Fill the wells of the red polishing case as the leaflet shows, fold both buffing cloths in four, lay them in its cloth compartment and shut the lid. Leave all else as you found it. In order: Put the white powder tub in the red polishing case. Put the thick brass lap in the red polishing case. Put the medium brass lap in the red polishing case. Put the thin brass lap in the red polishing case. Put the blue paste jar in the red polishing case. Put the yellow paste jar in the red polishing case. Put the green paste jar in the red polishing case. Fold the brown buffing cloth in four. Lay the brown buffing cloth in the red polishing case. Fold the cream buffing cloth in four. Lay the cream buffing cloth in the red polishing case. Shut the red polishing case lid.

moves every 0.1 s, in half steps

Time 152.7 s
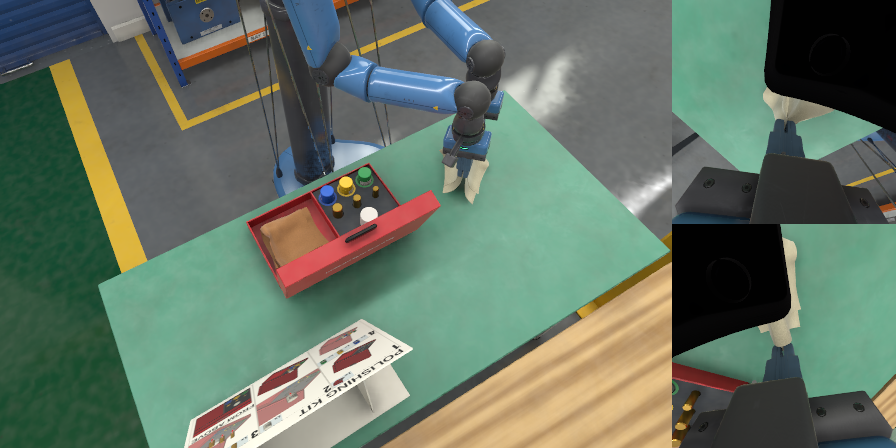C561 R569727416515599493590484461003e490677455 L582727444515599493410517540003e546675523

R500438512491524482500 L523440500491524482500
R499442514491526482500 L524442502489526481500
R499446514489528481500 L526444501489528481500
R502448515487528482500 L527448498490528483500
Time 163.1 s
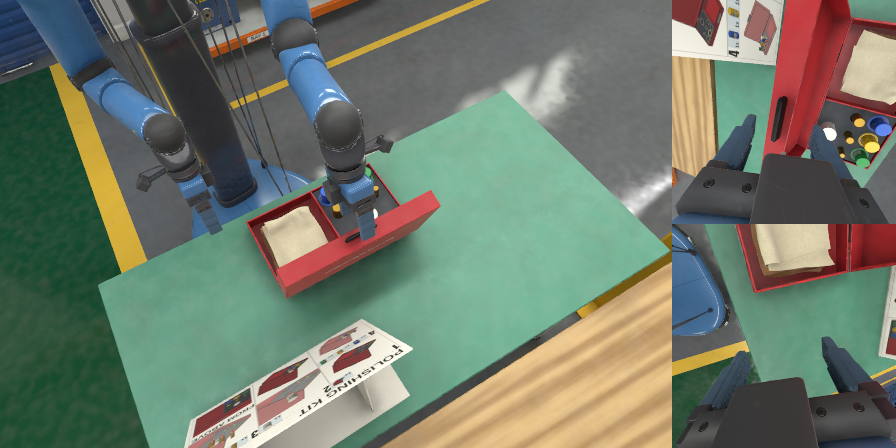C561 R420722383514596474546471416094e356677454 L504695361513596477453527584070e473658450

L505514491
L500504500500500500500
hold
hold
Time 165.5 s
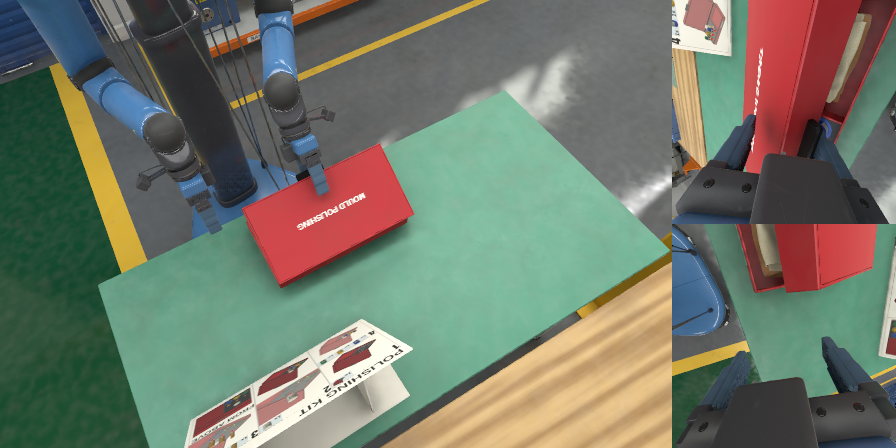C561 R420722383514596474546471416094e356677454 L481723403528583451460556572070e455679509

L480552536487500493500
L480540536489500495500
L484534529490500496500
L488532519493502496500
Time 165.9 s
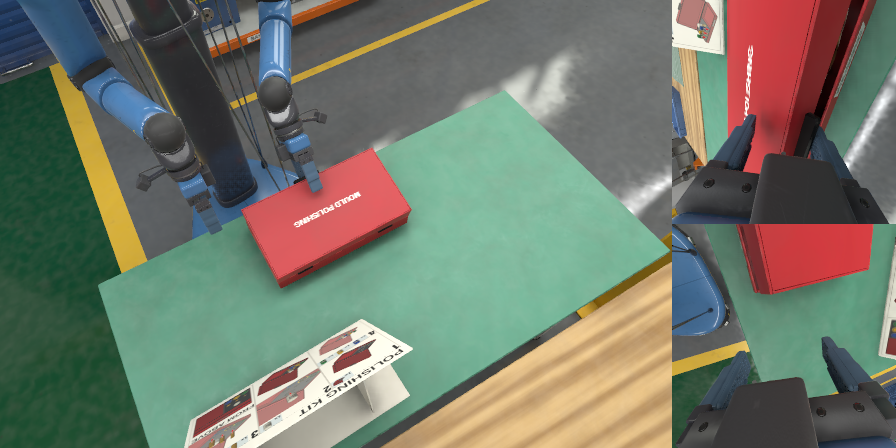C561 R420722383514596474546471416094e356677454 L477732410531577445462563567070e455678521

L493526510494502497500
L497520506497500497500
L499518501497498497500
L500516500
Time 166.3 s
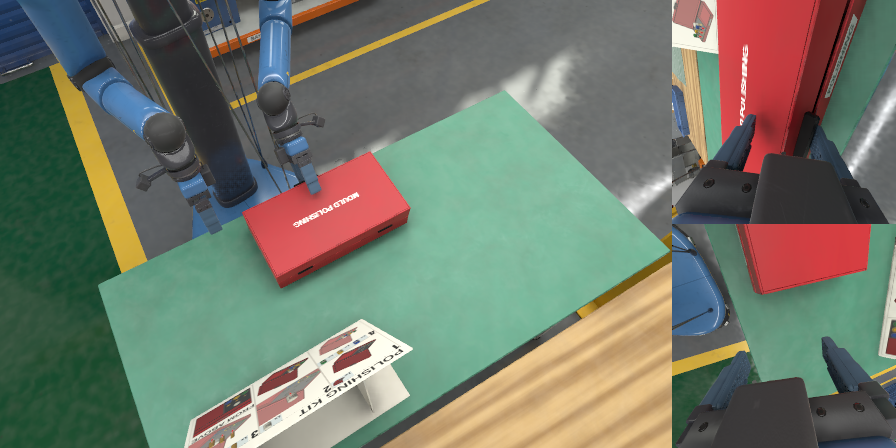C561 R420722383514596474546471416094e356677454 L476737411533575443463566566071e455678523

L500516500
L500516500499500499500
L500516500
L501512499
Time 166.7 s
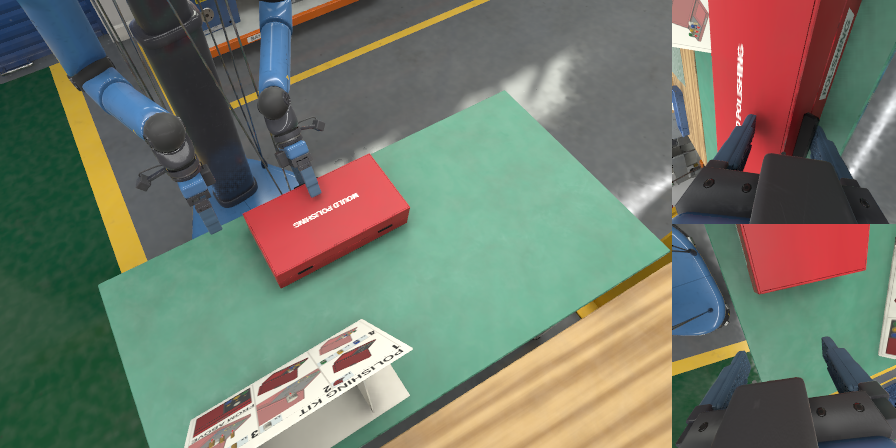C561 R420722383514596474546470416094e356677454 L476740411533574442464567565070e455678523

L500510500
hold
hold
L495488511500502500524
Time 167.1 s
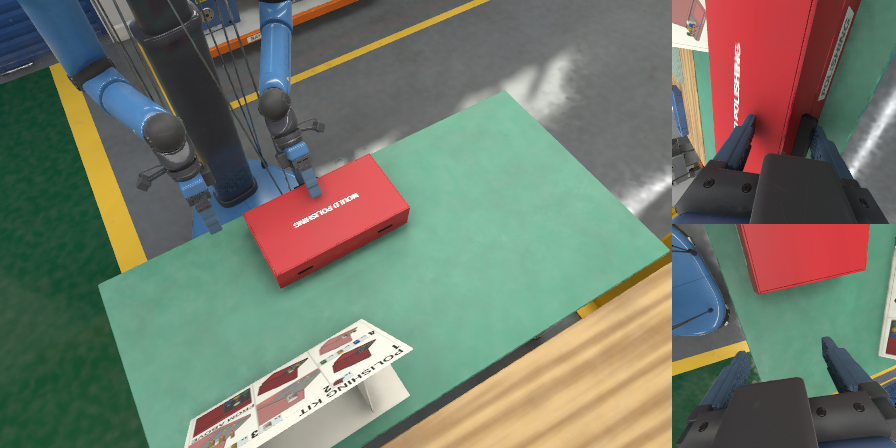C561 R420722383514596474546471416094e356677454 L476741411533574442464567565070e455678522

L491476522
L489468523
L489464523503500503500
L491448519512500508500
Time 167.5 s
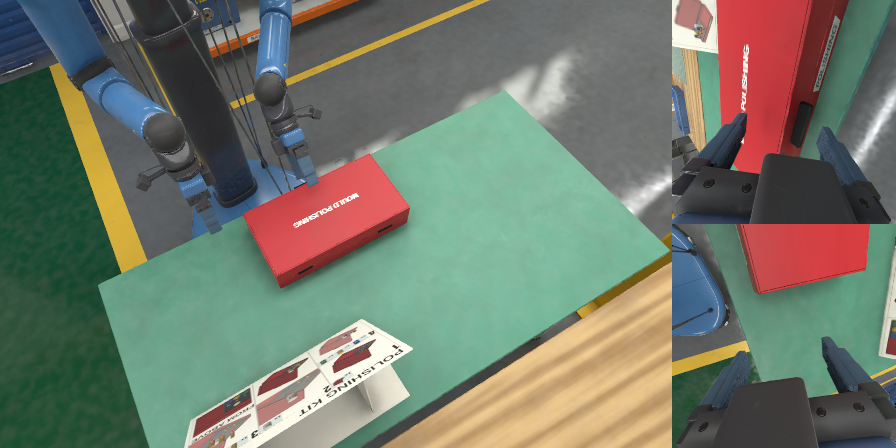C561 R420722383514596474546470416094e356677454 L474733416531576443463565567094e456676528

L492430514520500511500
L492418512526500513500
L492418512526500513500
L493434510520500511500
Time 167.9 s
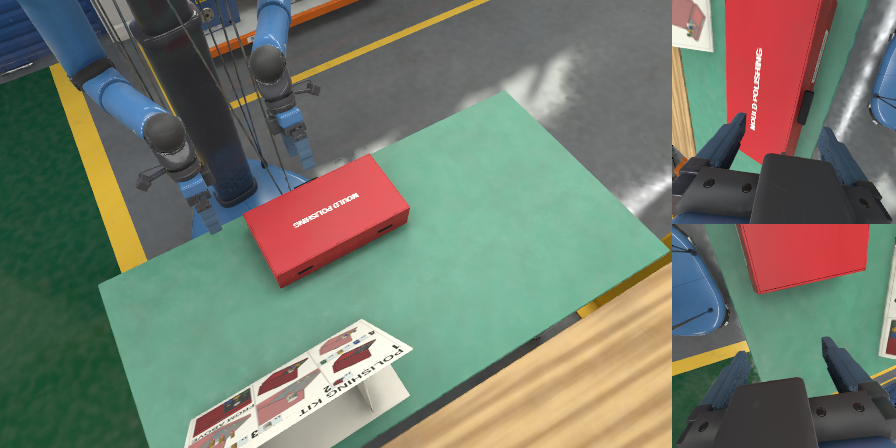C561 R420722383514596474546471416094e356677454 L472716419523587457458549576094e455677524

L497456506514500508500
L500478503
hold
hold
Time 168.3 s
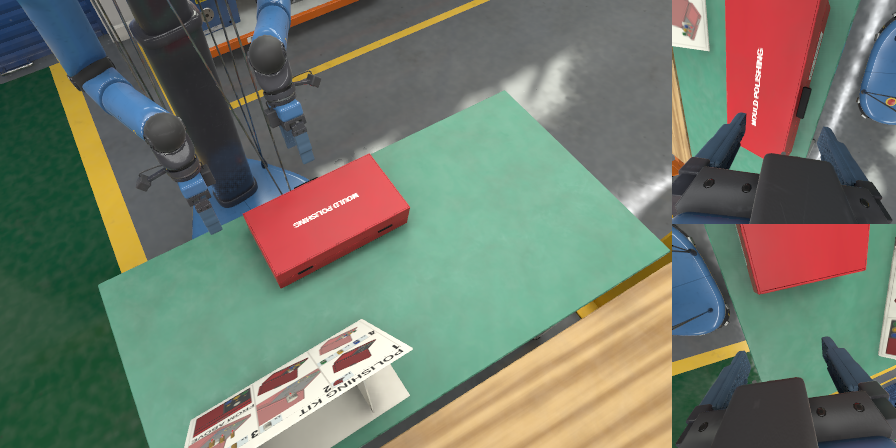C561 R420722383514596474546471416094e356677454 L472712420521590461457544579094e455678520

hold
hold
hold
hold
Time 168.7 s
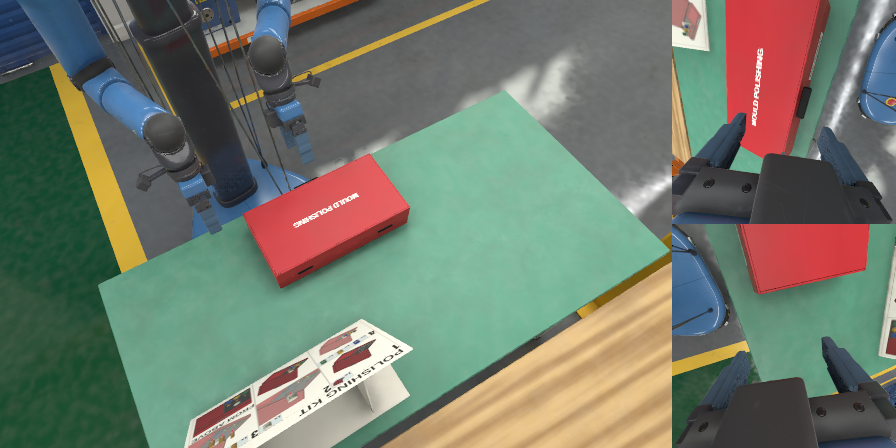C561 R420722383514596474546471416094e356677454 L472712420521590461457544579094e455678520

hold
hold
hold
hold
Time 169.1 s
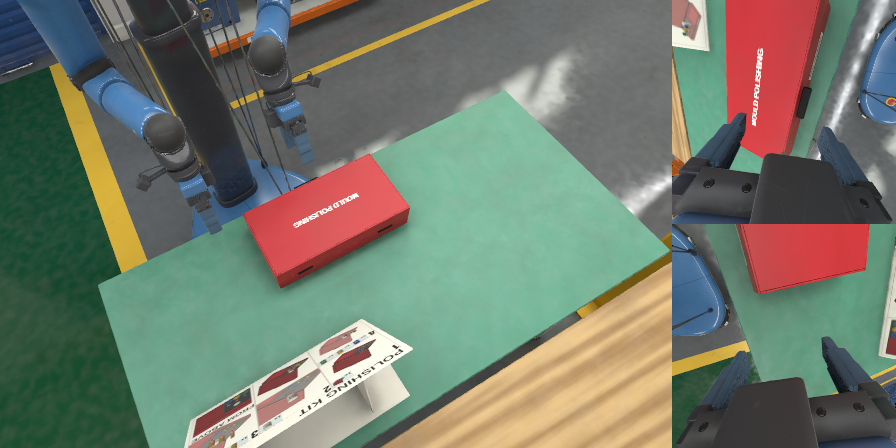C561 R420722383514596474546471416094e356677454 L472712420521590461457544579094e455678520

done
